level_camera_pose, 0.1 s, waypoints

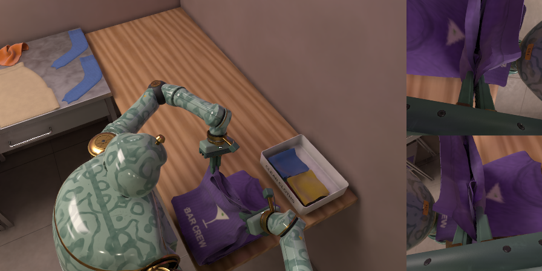R 103 988 489, -48 70 53, 84 19 51, 8. L 9 982 664, -7 92 -37, -88 -24 -42, 5. Base. Camera 1984, -3 77 64, 100 3 0
R526747372452570553584519551008 L502746416493592463412476458005 B500500500

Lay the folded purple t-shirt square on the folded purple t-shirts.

R531752375453570553584518551008 L507750418494593463412478458003
